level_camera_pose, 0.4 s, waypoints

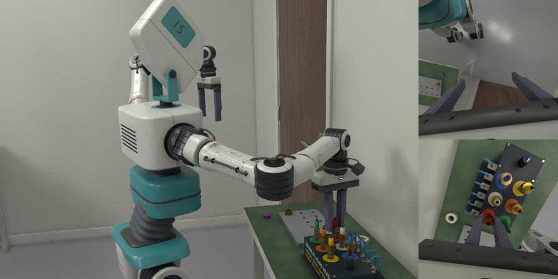R 338 544 1129, 0 100 0, -95 0 -32, 27. L -12 309 1733, 0 100 0, -46 0 89, 128. Base. Camera 652, -1 23 97, 100 5 0
R584636532500600500405500468027 L497577683500600500454500589128 B500500500

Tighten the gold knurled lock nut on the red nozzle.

R584636532499600500404499473037
